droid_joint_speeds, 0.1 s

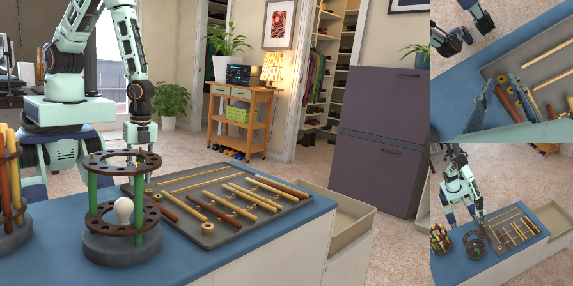R joints -11 39 7 127 -18 15 48, 385 108 752, 0 0 -100, 24 97 0, 39. Torso joints 327. Base. Camera 1232 -363 1131, -71 66 -25, 67 74 7

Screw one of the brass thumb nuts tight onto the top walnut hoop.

[-0.07, 0.17, -0.08, -0.04, -0.02, -0.14, 0.02, 0.72, 0.000, 0.000, 0.000, 0.00]
